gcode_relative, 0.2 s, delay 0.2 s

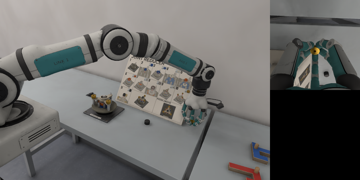R 623 -457 55, 0 0 -100, -61 79 0, 20, tips 0 -17 145, 16 -6 146, 11 14 145, -11 15 145, -17 -6 145. Base. Camera -175 -571 565, 79 43 -43, 50 -86 5

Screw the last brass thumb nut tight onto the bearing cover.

G91 G1 X-0.5 Y0.1 Z9.3 A-0.5 B-0.3 C0.0 S5.3
